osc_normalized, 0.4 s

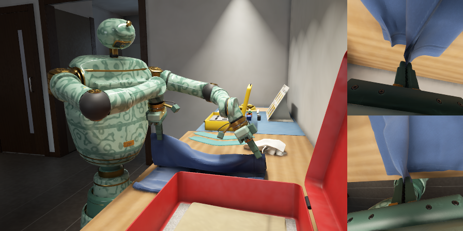R 324 31 157, -10 19 -98, 46 -86 -21, 3. L 673 202 104, 51 17 -84, -34 94 -2, 3. Base. Camera 1090 -730 432, -66 73 -17, 75 67 -3

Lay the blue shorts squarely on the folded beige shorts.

[0.053, -0.135, -0.139, 0.086, 0.046, 0.008, 0.99, 0.038, -0.091, -0.074, 0.029, 0.016, 0.028, 0.99, 0.000, 0.000, 0.000]
